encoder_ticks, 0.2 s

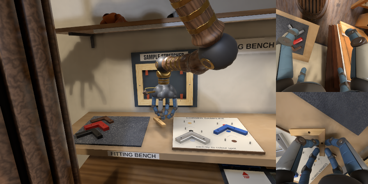R joints 54 41 -94 87 41 -84 45, 628 -223 75, 0 0 -100, 99 -13 -1, 31, tips 0 -26 178, 25 1 178, 2 24 178, -24 -2 179. L joints 100 61 -104 142 61 -105 23, 384 385 343, 0 0 -100, -95 32 0, 195, tips 0 110 179, 110 0 179, 0 -110 179, -110 0 179. Torso joints 671. Base. Camera -313 -398 465, 92 31 -25, 31 -95 -7
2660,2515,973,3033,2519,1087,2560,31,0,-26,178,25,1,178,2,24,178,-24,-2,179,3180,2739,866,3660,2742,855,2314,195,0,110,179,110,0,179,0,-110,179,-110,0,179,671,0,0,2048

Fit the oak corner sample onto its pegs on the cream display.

2679,2494,1024,3006,2494,1073,2692,16,0,-20,175,16,-6,174,-5,14,173,-12,5,174,3180,2739,866,3660,2742,855,2314,195,0,110,179,110,0,179,0,-110,179,-110,0,179,672,0,0,2048
